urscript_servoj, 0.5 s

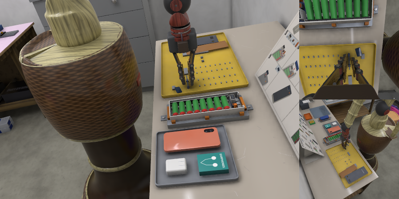R joints 1 -17 85 91 1 21 83, 377 -7 795, 0 0 -100, -100 -8 0, 14. Torso joints 254. Camera 435 -822 1314, -20 79 -58, 98 11 -19
servoj([0.0255, -0.2904, 1.4771, 1.5898, 0.0155, 0.3652, 1.4533])
rq_move(228)
set_torso([0.254])

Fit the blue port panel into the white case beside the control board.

servoj([0.0254, -0.2890, 1.4776, 1.5891, 0.0130, 0.3649, 1.4557])
rq_move(255)
